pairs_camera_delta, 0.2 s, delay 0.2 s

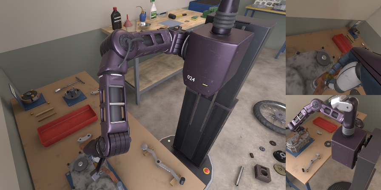R -163 233 527, -1 77 63, -86 -33 38, 3, tips 13 28 104, 14 49 106, 6 37 59, -9 33 53, -18 33 48. Base. Camera 1490, -1 -75 -66

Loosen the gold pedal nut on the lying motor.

position x=+0 y=+0 z=-1 rotation rx=-1.3 ry=-41.7 rz=-37.6 grip=-3 thumb thumb_x=+0 thumb_y=+14 thumb_z=-5 index index_x=+2 index_y=-16 index_z=-6 middle middle_x=+0 middle_y=+0 middle_z=-4 ring ring_x=+0 ring_y=+0 ring_z=-3 little little_x=+0 little_y=+0 little_z=-3 | base forward=+0 left=+0 turn_left=+0.0
